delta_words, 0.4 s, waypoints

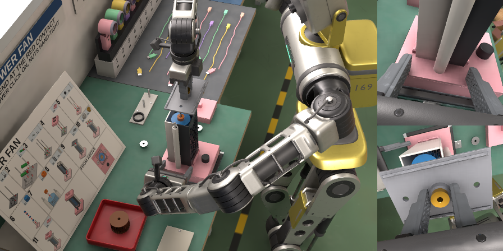R -50 1160 1173, 1 100 0, 31 0 95, 27. L -88 1399 1095, 29 42 86, 95 0 -32, 73. Base. Camera 1459, -3 74 67, 100 4 0

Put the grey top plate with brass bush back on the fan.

R left 19 down 29 near 19 tipaway 0 close 4 L down 2 tipaway 0
